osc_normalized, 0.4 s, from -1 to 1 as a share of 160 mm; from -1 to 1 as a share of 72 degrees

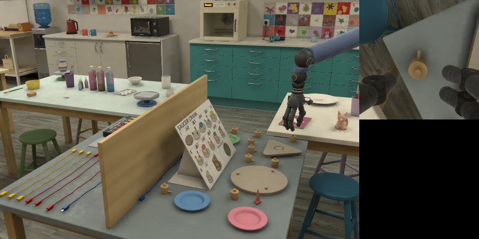R 561 -421 99, 0 0 -100, 34 94 0, 55, tips 0 -40 176, 15 38 178, -15 38 178. Base. Camera 174 1440 786, 48 -81 -34, -87 -50 -2

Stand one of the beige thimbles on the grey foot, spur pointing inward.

[0.010, -0.005, -0.122, 0.000, 0.000, 0.000, 0.41, 0.000, 0.033, 0.000, 0.000, -0.034, 0.000, 0.000, -0.034, 0.000, 0.000, 0.000, 0.000]
